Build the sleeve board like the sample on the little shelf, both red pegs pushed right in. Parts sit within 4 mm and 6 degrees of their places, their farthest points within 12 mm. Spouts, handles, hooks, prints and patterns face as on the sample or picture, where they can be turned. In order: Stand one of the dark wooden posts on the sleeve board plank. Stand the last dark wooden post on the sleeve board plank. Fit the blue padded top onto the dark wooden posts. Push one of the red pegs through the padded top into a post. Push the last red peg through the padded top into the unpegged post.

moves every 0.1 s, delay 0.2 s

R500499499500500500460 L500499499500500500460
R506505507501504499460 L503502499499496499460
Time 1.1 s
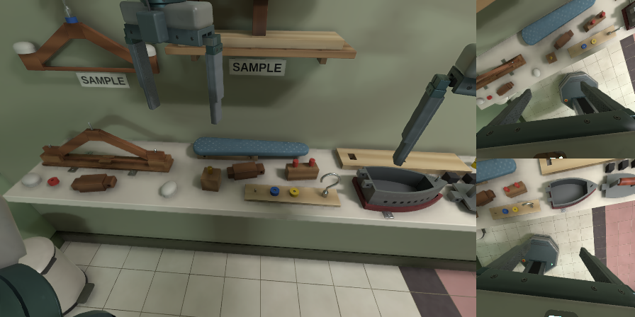C541 R582564312500600500592500461128e641509254 L473555344500600500592500461128e391503330

R516514521502510498460 L507506500496490498460
R527523535504516497460 L511510501494484497460
R534529544505521496460e500514513 L513512503492480497460
R537531548505523495460e498513515 L514513503491478496480
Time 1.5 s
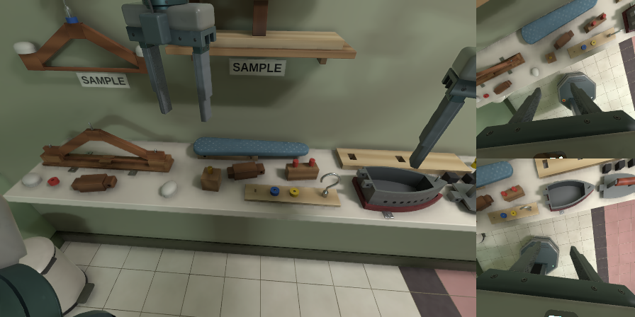C541 R584566316501600501590499456062e642510255 L475556344501600498594498467062e392504331

R538531549506524495464e496512517 L513512502491478495500
R538530550506523494500 L513510502492478494500
R539529551506523494500 L512510502492478494500
R539529552506523494500 L513509503492477495500e498507503
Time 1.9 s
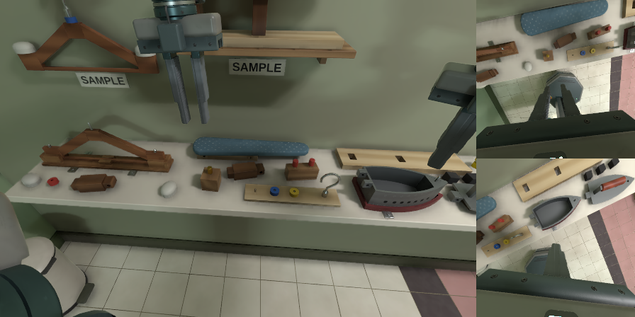C541 R597577333507600505574498433000e641515260 L479561346508599488599491493028e392506333

R540529552506524495500 L513509503491477494500e497507502
R539528552507524495500 L513508504492477494500
R539528552507524494500 L512507504492477494500
R538528552507524494500 L512507504492477493500
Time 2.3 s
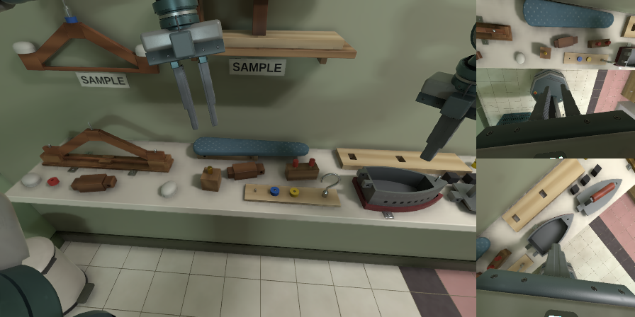C541 R608586348514599507557498418000e639519266 L483564347517597483598486516028e391508333

R538529552507524494500 L513507505492478493500
R537531552507524494500 L513508506492478493500
R536533551507523494500e469525541 L514507507493478493500e493509499
R534535549507523494500 L515508508493477493500e492508499
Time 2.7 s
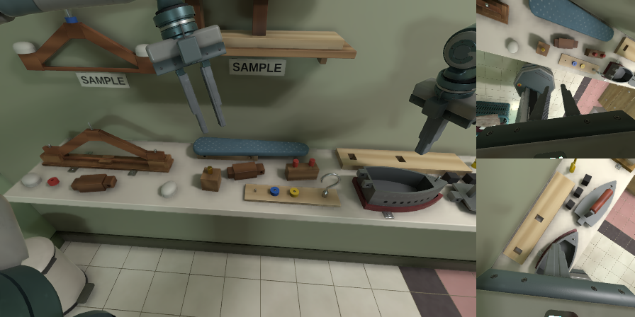C541 R620595365521597509533501405000e633525276 L487567349528594480589482542028e389511333

R532537547507523494500 L515508509493477493500e493508499
R528538541507522494500 L514508509494479493500e493509500
R522537534506519494500 L513508508495482493500e494509500
R515528523504513495500 L510506506497487495500
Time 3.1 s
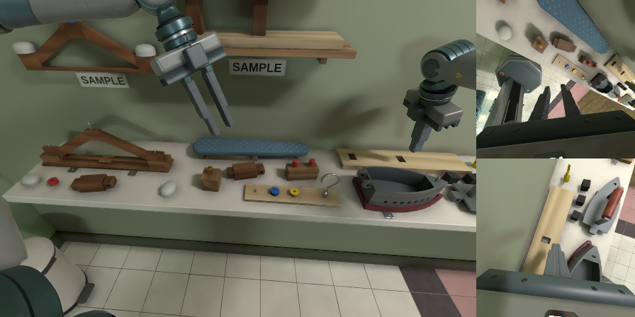C541 R631607381529595508507506400000e623534289 L492569351540590481574480564028e386514333

R508516512503508497500 L506503502498492497500
L503500500
hold
hold
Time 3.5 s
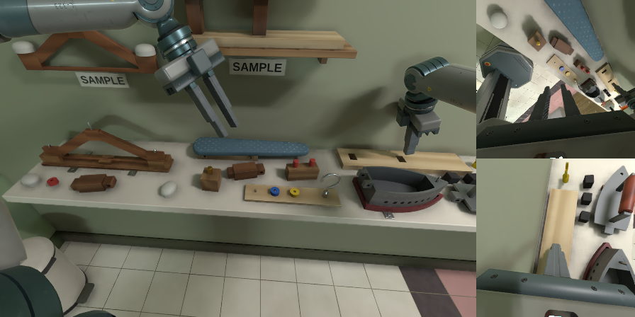C541 R636616388535594507493510401000e613543298 L495572353548586484563479575028e384516332

R500499499
hold
hold
L501498498
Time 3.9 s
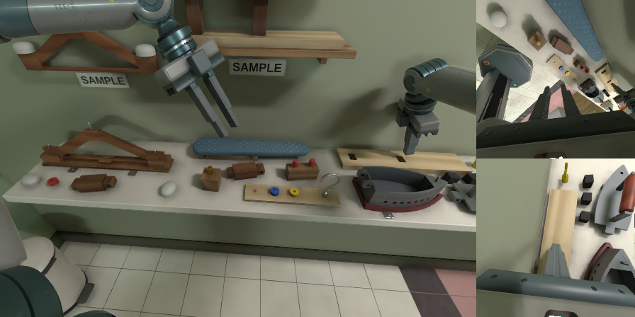C541 R636616389535593507492510401000e612544299 L495572354548586484563479575028e384516332

L501498497
hold
hold
hold
R500506498
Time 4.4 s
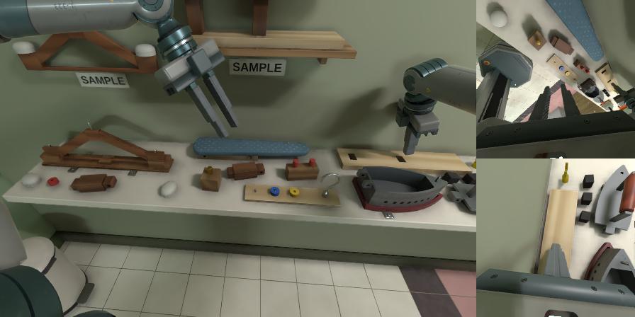C541 R636616389535593507492510401000e612544299 L495571353548586484563479575028e384516332

R501512498
R501518497
R501518498
R500515498
R500511498
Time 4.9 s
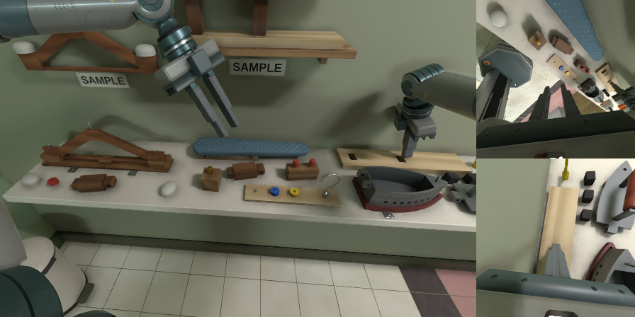C541 R636620389535593507492510401000e613545299 L495571353548586484563479575028e384516332

R499505494
R499505490
R499505486
R499505484
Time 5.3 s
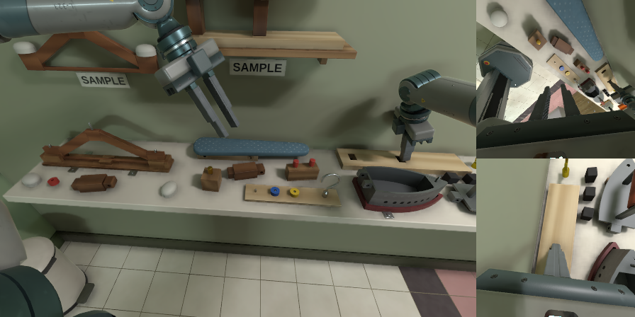C541 R636622389536593508493511401000e613547299 L495571353548586484563479575028e384516332

hold
R500503493
R501494496499500501500
R501485496
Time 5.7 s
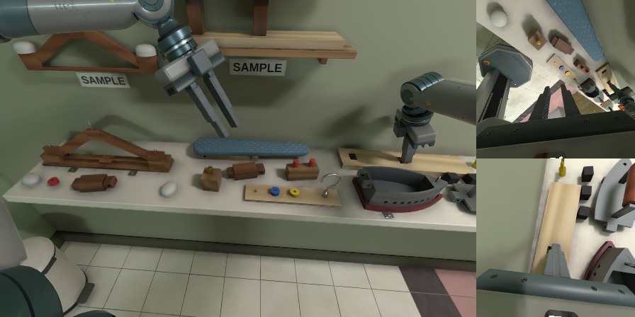C541 R636622386536593508493512401000e617545296 L495571353548586484563479575028e384516332

R501483496
R500485497
hold
R500498499
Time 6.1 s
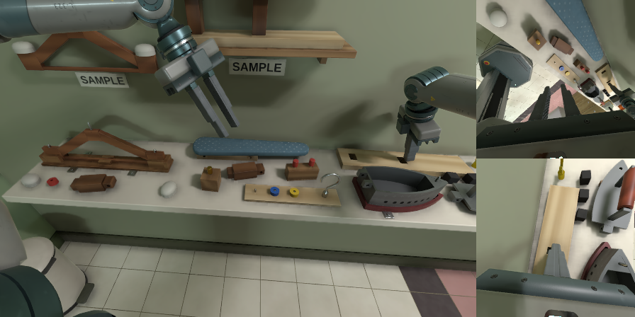C541 R636619385535593508493511401000e618543295 L495571353548586484563479575028e384516332

hold
hold
hold
hold
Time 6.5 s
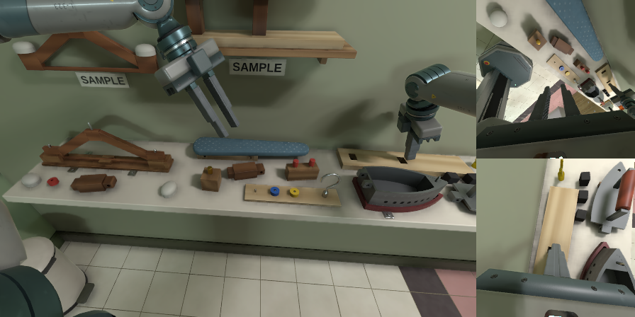C541 R636618385535593507493511401000e617543295 L495571353548586484563479575028e384516332

R500498497
hold
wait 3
R484490492502501506500
R467481486503503511500
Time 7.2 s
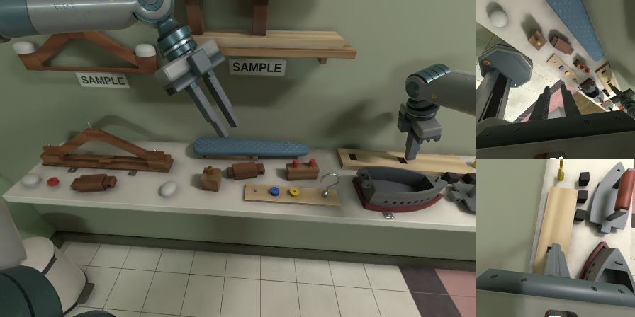C541 R636618385535593507493511401000e618542295 L495571353548586484563479575028e384516332

R450472480504504517500
R442469478504505519540
R436471478504505521540
R433473480504505522535
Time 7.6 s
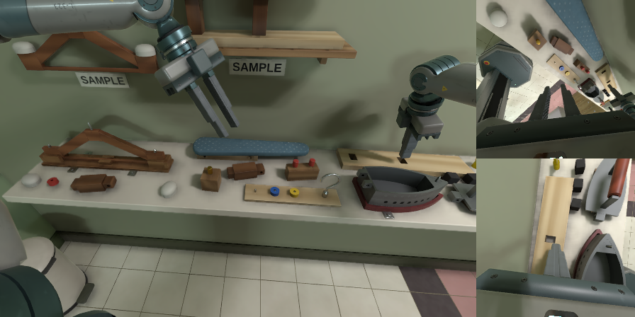C541 R626612381524597510489513401000e622539291 L495571353548586484563479575028e384516332

R430477482504504524500
R428479484504503524500
R426483486503501525500e509505493
R424487488503500525500
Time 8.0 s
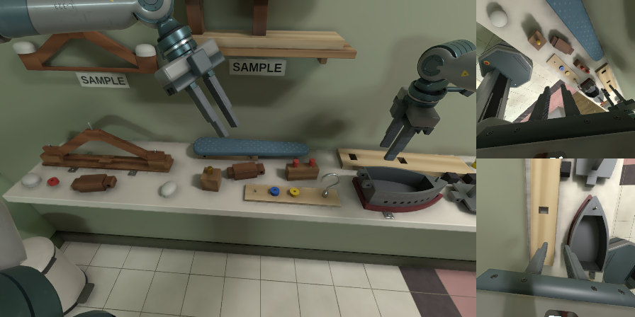C541 R604604375502599514480514403042e628535285 L495571353548586484563479575028e384516332

R423492491502498525500
R423496493501497525500
R424501496500494524500
R424504499499491523500
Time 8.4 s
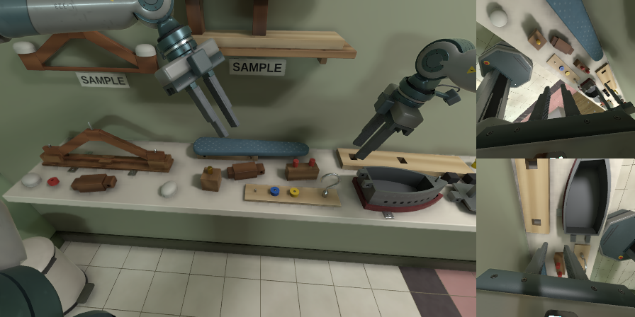C541 R580600372476596517477511403042e631536282 L495571354548586484563479575028e384516332

R426508501499488521500
R427511503498486519500
R429515506498485516500e464533532
R430518508498483514500
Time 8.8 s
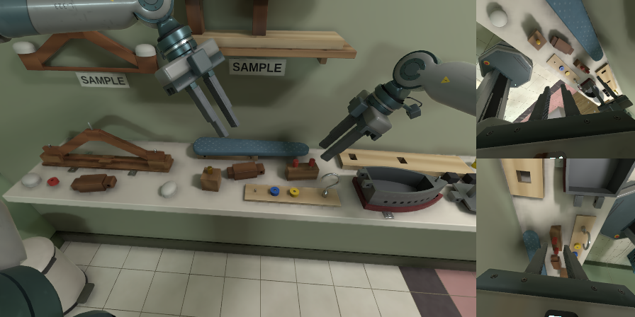C541 R556602372452587512485505401042e628546287 L495571354548586484563479575028e384516332

R433520510498482512500
R436522510498482510500
R444520510498484508500
R454518508499487506500
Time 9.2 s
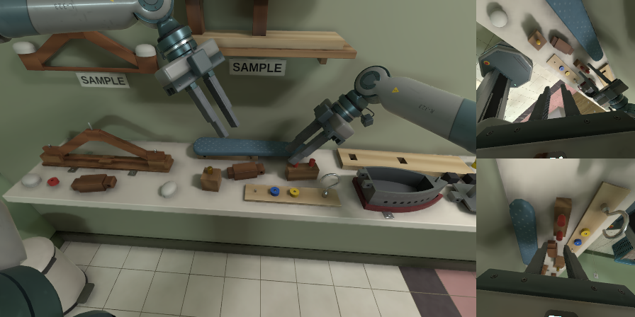C541 R534608375438579499504501400042e616556297 L495572353548586484563479575028e384516332

R470511505499492503500
L501498498
hold
hold
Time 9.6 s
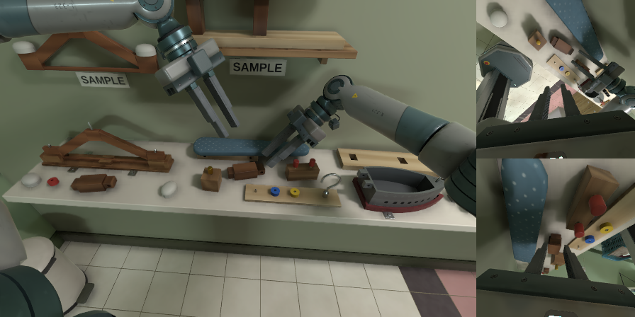C541 R520614377434574488518500402042e599564306 L495572353548586484563479575028e384516332

hold
hold
R497509499
R495518499501500501500
R493526498
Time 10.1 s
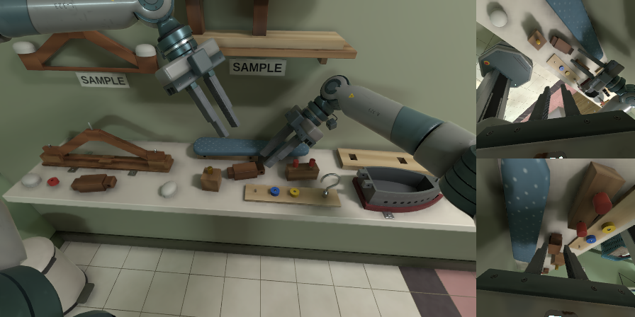C541 R519614378434575488518500402042e597564307 L495571353548586484563479575028e384516332

R493526498
R494521498
R496514498
R498508498
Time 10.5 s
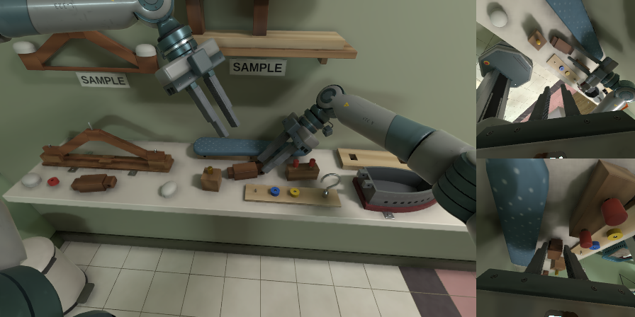C541 R517621378434574488518500402042e596568307 L495571353548586484563479575028e384516332

hold
hold
R500499499500500500460
hold
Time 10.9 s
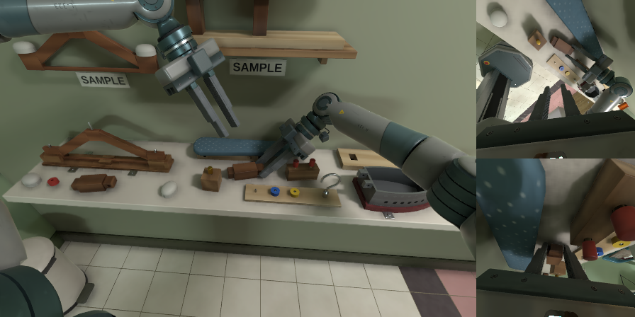C541 R516625377434574488518501402042e595571307 L495571353548586484563479575028e384516332

hold
hold
R501498498
R501495498
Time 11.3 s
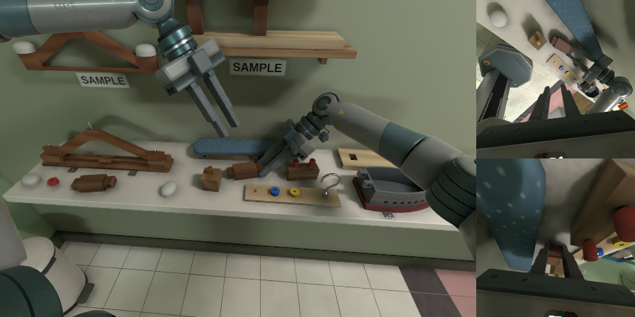C541 R516625378434574488518500402031e595571307 L495571353548586484563479575028e384516332

R501490498
R500484499
R500481499
R500484499
hold
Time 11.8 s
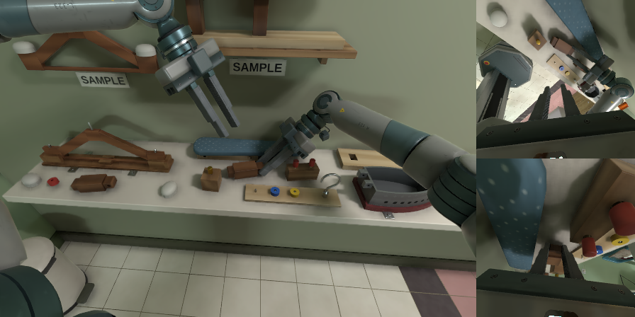C541 R516623377434574488518500402031e595569307 L495571353548586484563479575028e384516332

hold
hold
hold
R514490489504502495500
